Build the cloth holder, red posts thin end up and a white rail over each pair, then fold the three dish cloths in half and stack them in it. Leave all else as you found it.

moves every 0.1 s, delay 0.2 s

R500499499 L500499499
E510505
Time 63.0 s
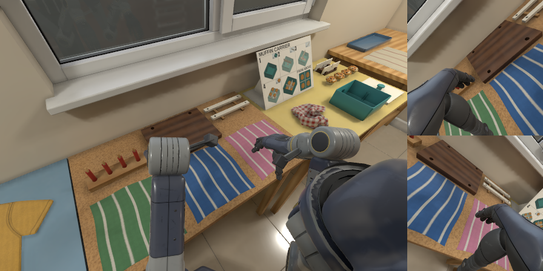C547 R553625334500600500455500589096t515488623i521606624m504606625r487607622l472604602e563633265 L477619324500600500545500410096t515512623i521394624m504394625r487393622l472396602e488619243 E474547

E535517
E565532
E586543
E588544
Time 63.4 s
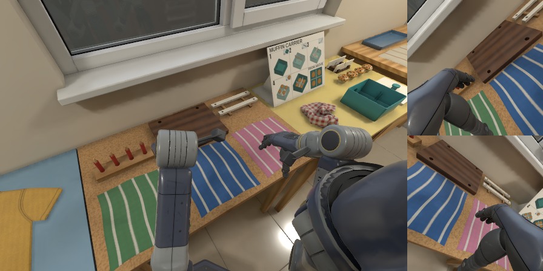C551 R565624328500600500467500594096t515488623i521606624m504606625r487607622l472604602e568632258 L490617327500600500533500406096t515512623i521394624m504394625r487393622l472396602e490618245 E481551

E568533
L499500499
hold
hold
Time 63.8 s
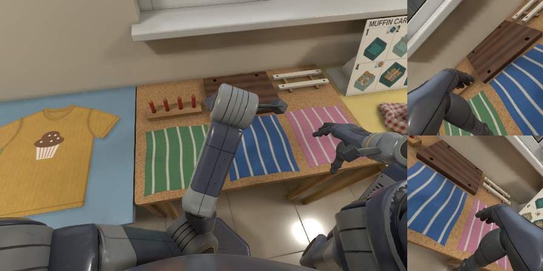C559 R592621307500600500496500600096t515488623i521606624m504606625r487607622l472604602e573629239 L520614329500600500503500400096t515512623i521394624m504394625r487393622l472396602e495615250 E498559

hold
hold
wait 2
B501498500
B502492502
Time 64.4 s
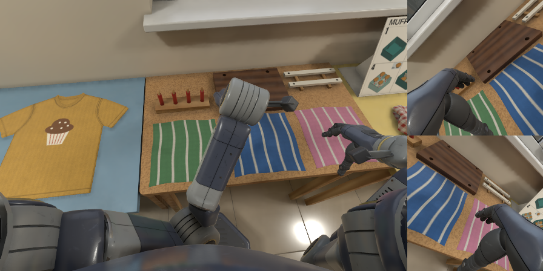C560 R595621304500600500500500600096t515488623i521606624m504606625r487607622l472604602e573629237 L523614328500600500500500400096t515512623i521394624m504394625r487393622l472396602e496615251 E500560

B504483504
B506473505
B509464506
B511457508
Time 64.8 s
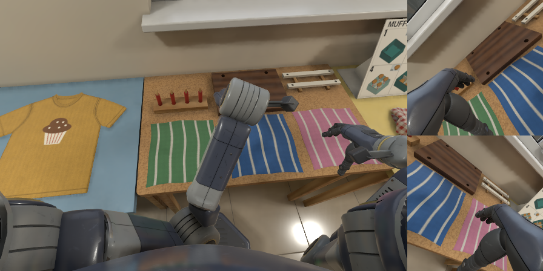C560 R595620304500600500500500600096t515488623i521606624m504606625r487607622l472604602e575629237 L523614328500600500500500400096t515512623i521394624m504394625r487393622l472396602e497615251 E500560

B512452510
B513447511
B514443511
B515440511
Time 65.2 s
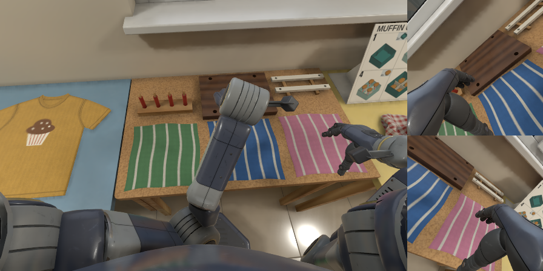C560 R595621304500600500500500600096t515488623i521606624m504606625r487607622l472604602e574629237 L523614328500600500500500400096t515512623i521394624m504394625r487393622l472396602e496615251 E500560

B515439512
B515440512
R498499499 B515442512
B514445511
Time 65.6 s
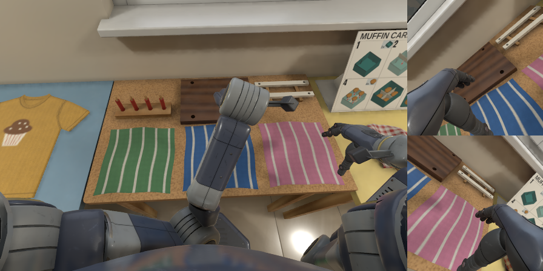C560 R595621304500600500500500600096t515488623i521606624m504606625r487607622l472604602e570629236 L523614328500600500500500400096t515512623i521394624m504394625r487393622l472396602e492615250 E500560

B512449510
B511454509
L498499498 B510461507
B508469506
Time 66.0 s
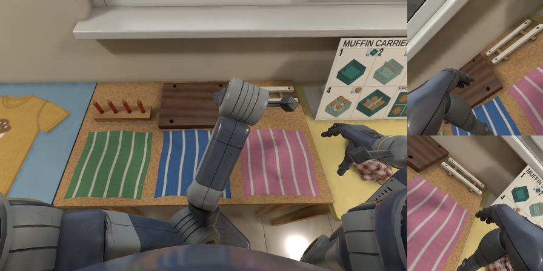C560 R594621304500600500500500600096t515488623i521606624m504606625r487607622l472604602e573629237 L522614328500600500500500400096t515512623i521394624m504394625r487393622l472396602e495615251 E500560

B505478504
B503487503
hold
hold
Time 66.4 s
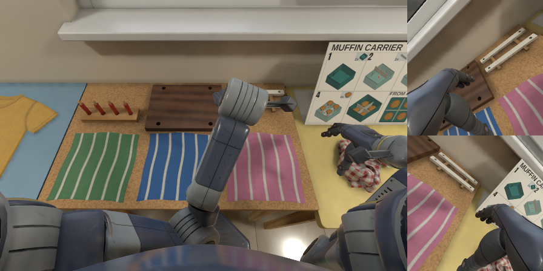C560 R594621303500600500500500600096t515488623i521606624m504606625r487607622l472604602e572629237 L522614328500600500500500400096t515512623i521394624m504394625r487393622l472396602e495615250 E500560

hold
hold
hold
hold
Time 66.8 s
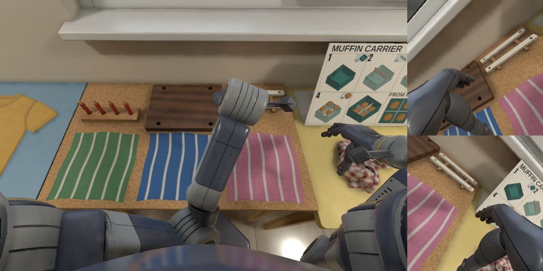C560 R594621304500600500500500600096t515488623i521606624m504606625r487607622l472604602e574629237 L523614328500600500500500400096t515512623i521394624m504394625r487393622l472396602e496615251 E500560

Le493504508
Le487507515
Le486507517
Le487506517
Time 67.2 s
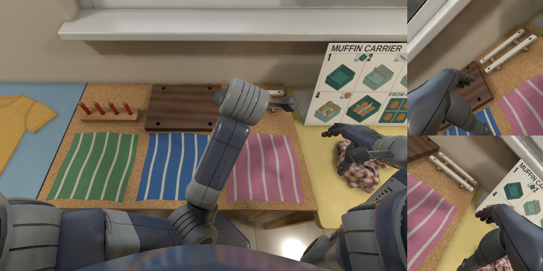C560 R594621304500600500500500600096t515488623i521606624m504606625r487607622l472604602e573629237 L523614328500600500500500400096t515512623i521394624m504394625r487393622l472396602e495616252 E500560

R499499499 Le487505516
Le488504515
hold
hold
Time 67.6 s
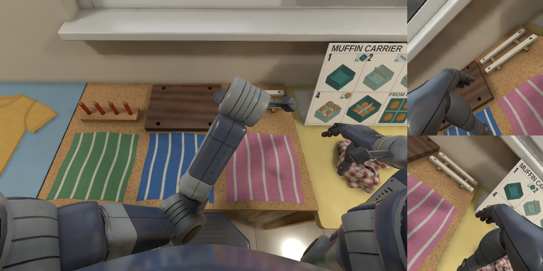C560 R594621304500600500500500600096t515488623i521606624m504606625r487607622l472604602e573629237 L523614328500600500500500400096t515512623i521394624m504394625r487393622l472396602e487619261 E500560

L499499499
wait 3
Li501500500r500507501l500501501
Li502500500m501500500r500533498l502518507
Lm502500500r502561474l505549500
Li502500500r502554453l507562474
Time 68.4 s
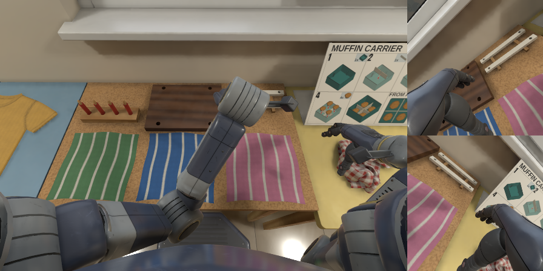C560 R594621304500600500500500600096t515488623i521606624m504606625r487607622l472604602e574629237 L523614328500600500500500400096t515512623i522394624m504394625r487398622l472397603e487619261 E500560

Lr504530452l505543454
Lr502507473l503514461
Lr500501492l501500482
Lr500500495l501500494
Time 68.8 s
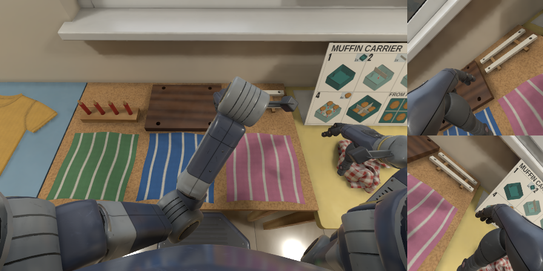C560 R594621304500600500500500600096t515488623i521606624m504606625r487607622l472604602e574629237 L523614328500600500500500400096t515512623i524395624m506394625r490460574l478462572e487619261 E500560

Rm500499500 Ll501500496
Ri498500500m500488501r500494501l500499500 Lr500499497l500500498
Ri496500500m500457488r500467498l502482507 Ll500500499
Ri495500500m502442464r502439474l505451500 Lr500500499
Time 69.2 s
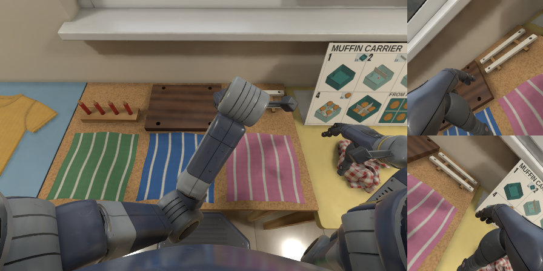C560 R594621304500600500500500600096t515488623i521606624m504606625r487607622l472604602e574629237 L523614328500600500500500400096t515512623i524395624m506394625r490460568l479461561e487619261 E500560

Rm502457455r502445453l507438474
Ri498500500m502481466r504470452l505457454
Rr502495472
Rm500498493r500499488l501500481
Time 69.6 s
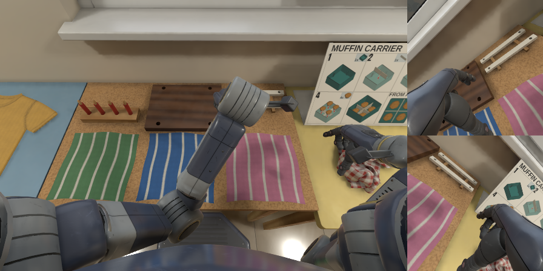C560 R594621304500600500500500600073t515488623i516605624m505548593r489546597l475554601e574629237 L523614328500600500500500400096t515512623i524395624m506394625r490460566l479461560e487619261 E500560

Rm500500495r500500495l501501493
R494499500t500507501i500493501 L493499501t500493501i500510501m500508500
R485498502t500512501i500489501e490502506 L481499505t500488501i500515501m500512500
R477498504t500513501i500487501e487503508 L468500509501500500500t500488501i500513500m500512500
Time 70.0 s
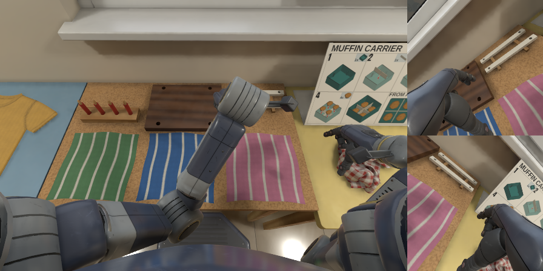C560 R594621304500600500500500600072t515488623i515605624m506544576r490540567l479539561e574629237 L523614328500600500500500400096t515512623i524395624m506394625r490460566l479461560e487619261 E500560

R474498505t500513500i500487500e489503505 L457500513t500487500i500511500m500512500
R474497505t500513500i500486500 L451500515501500500500t500488500i500512500m500512500
R474497505t500513500i500487500 L449499515t500487500i500512500m500512500
R474498505t500513500i500488500 L450499515501500500500t500488500i500512500m500512500
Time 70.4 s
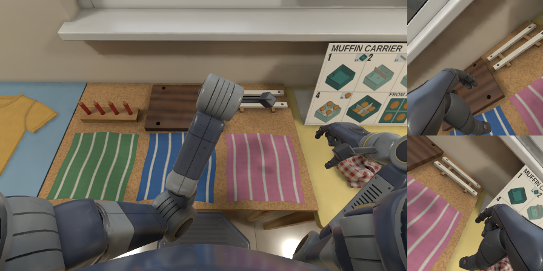C560 R585620306500600500500500600046t515504624i516588625m506544574r490540566l479539560e568630239 L508614333500600501500501400069t515496624i524413625m506410625r490460566l479461560e481622263 E500560

R474498505t500510500i500495500 L450500515t500489500i500505500m500511500
R474497506t500502500i500496500 L449500515502500500500i500505500m500505500
R474497506t500502500e505499502 L449500515t500498500m500504500
R475498505i500497500e506499502 L450499515501500500500i500502500
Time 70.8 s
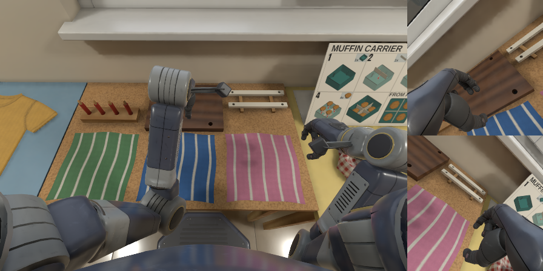C560 R575619308500600500500500600027t515518624i516575625m506544574r490540566l479539560e566630240 L488614339500600502500502400043t515483624i524425625m506424625r490460566l479461560e476623265 E500560

R475498505t501513498i501487498m500500498r500500498l500500498 L450499516501500500500t501490498i499506499m500507498r500499498l500500498
R474497505t500504500i500496500m500499500r500500499l500500499 L450500515501500500500t500497500i500502500m500502500r500499500l500499500
R474497505t500499500i499503500m500500501r500500501 L450500515502500500500t499500500i500499500m500499500r500500501l500500501
R475498505t499494501r500500501l500500501 L451500515t499504501l500500501
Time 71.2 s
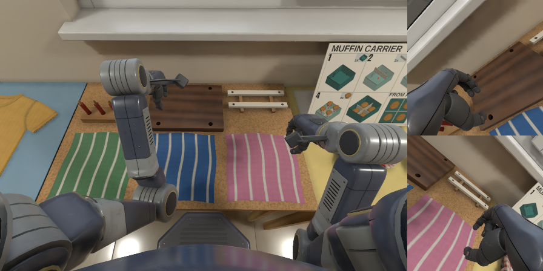C560 R563618311500600500500500600016t516525624i516567625m506544573r490540565l479539559e570630243 L463614348500600504500504400030t516476624i523431625m506430624r490460565l479461559e470622273 E500560

R475498505 L451503515
R476498505 L455509514t500501500
R479498504 L461519512501500500500
R486498502 L470522508
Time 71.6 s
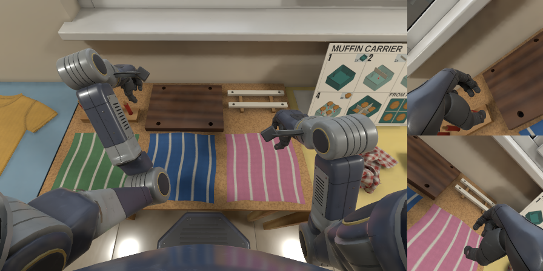C560 R553618313500600500500500600023t515521624i515573625m506544574r490540566l479539559e574629248 L444615354500600505499505400035t515478624i524428625m506428625r490460566l479461560e466620279 E500560

R494499500 L482519504
R499500499500501500500 L491513502
hold
L499501499
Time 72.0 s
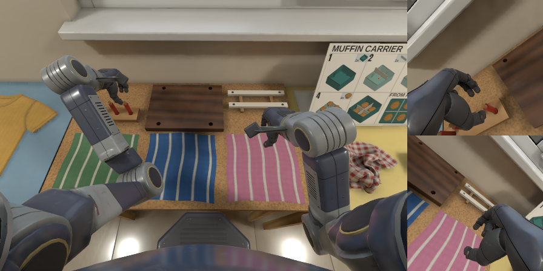C560 R547617315500600500500500600023t515520625i515574625m506544574r490540566l479539560e577627253 L431623358501600505499505400036t515479624i524428625m506428625r490460566l479461560e462621279 E500560

hold
L500499499
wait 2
R500499498 L501498499
hold
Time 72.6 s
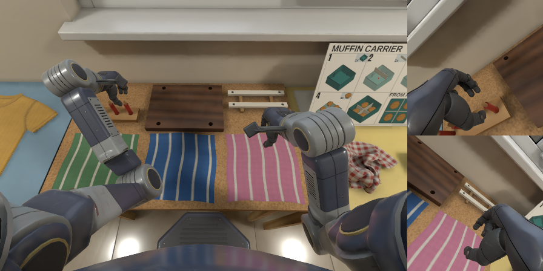C560 R547617315500600500501500600023t515520625i515574625m506544574r490540566l479539560e577627253 L430625358500600506499506400036t515479624i524428625m506428625r490460566l479461560e461621279 E500560

L500499499
hold
hold
L500509499t500493500i500507500m500507500
L500519499t500488500i500512500m500511500
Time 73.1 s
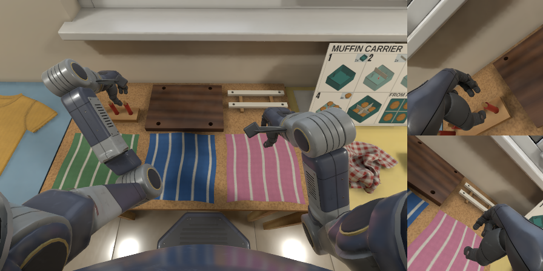C560 R547617315500600500501500600023t515520625i515574625m506544574r490540566l479539560e577627253 L430625358500600506499506400036t515479624i524428625m506428625r490460566l479461560e461621279 E500560

L501525499t500488500i500511500m500511500
L500525499t501496499i500502499m500502499r500500499e502507485
L500521499t502486495i499507497m500507497r500500497l500500498
L500514499t500498500i500502500m500501500r500500499l501500500
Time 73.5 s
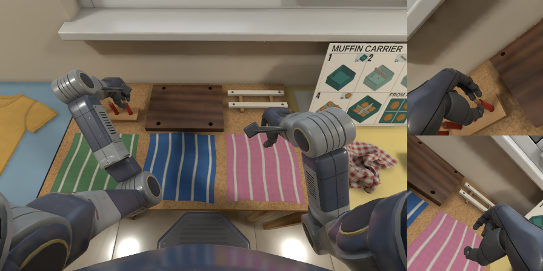C560 R547617315500600500501500600023t515520625i515574625m506544574r490540566l479539560e577627253 L430633358500600505499505400014t515468624i524439625m506438625r490460566l479461560e461624275 E500560

L500507499t501488496i499508498m500507498r500500499l500500499
L500503499t502477491i498512496m500512495r500500497l501500497
Lt503471486i497514494m499515493l501500497
Lt503474488i497513495m499514494r500500497
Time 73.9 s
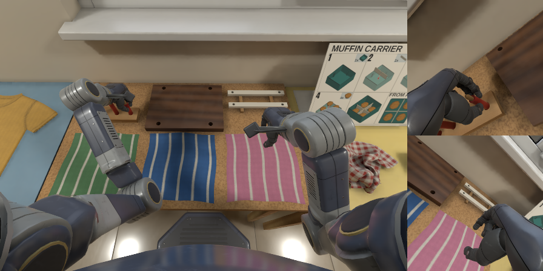C560 R547617315500600500501500600023t515520625i515574625m506544574r490540566l479539560e577627253 L430639358500600506499506400008t516464623i524442624m506440624r490460565l479461559e461625271 E500560

Lt502475489r500500497l500500498
Lt502478490m501513494l500500498
Lt501480492i499511496m501512495r500500497l500500498
Lt501483493i499509497m500510496r500499497l500499498
